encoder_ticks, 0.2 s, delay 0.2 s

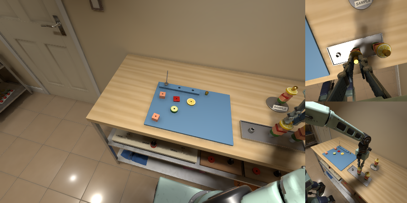R joints 56 32 28 95 -17 58 -23, 452 -297 154, 0 0 -100, 3 -100 0, 17. Torso joints 388. Base. Camera -7 156 659, 60 18 -78, 28 -96 0
2682,2412,2367,3124,1852,2705,1781,17,388,0,0,2048

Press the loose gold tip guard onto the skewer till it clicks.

2682,2411,2367,3124,1852,2705,1781,30,388,0,0,2048
